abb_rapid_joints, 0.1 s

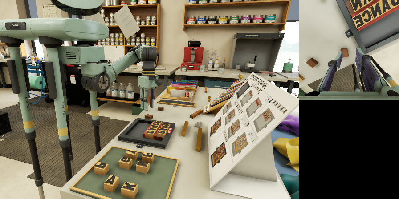R joints -76 109 68 138 61 89 -36, 515 1 73, 0 -1 -100, -48 -87 0, 38. Torso joints 619. Base. Camera 787 -818 365, -29 91 -29, 95 31 2
MoveAbsJ [-76.3,109.5,67.6,138.0,60.6,89.1,-36.5], vmax, fine, tool0;
g_MoveTo 37.6;
Set_torso [618.8];
Set_base [0.0,0.0,0.0];

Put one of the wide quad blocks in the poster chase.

MoveAbsJ [-79.0,106.6,68.7,139.2,63.1,90.5,-43.9], vmax, fine, tool0;
